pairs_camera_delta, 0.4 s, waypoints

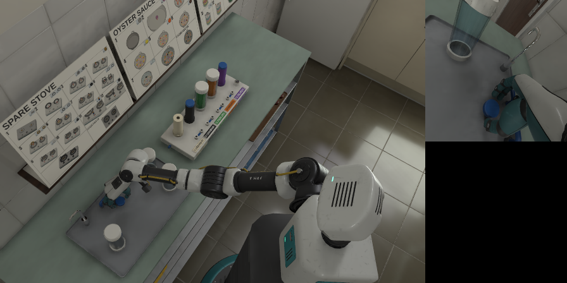R -364 230 1528, -7 51 86, -81 47 -35, 46, tips 15 17 125, 24 77 125, 7 77 125, -10 40 66, -22 39 60. Base. Camera 1485, 8 -51 -86

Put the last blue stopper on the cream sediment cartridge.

position x=+0 y=+3 z=+5 rotation rx=+0.1 ry=-0.1 rz=+0.1 grip=+1 thumb thumb_x=-1 thumb_y=+0 thumb_z=+0 index index_x=+0 index_y=+0 index_z=+0 ring ring_x=+0 ring_y=+0 ring_z=+0 little little_x=+0 little_y=+0 little_z=+0 | base forward=+0 left=+0 turn_left=+0.0
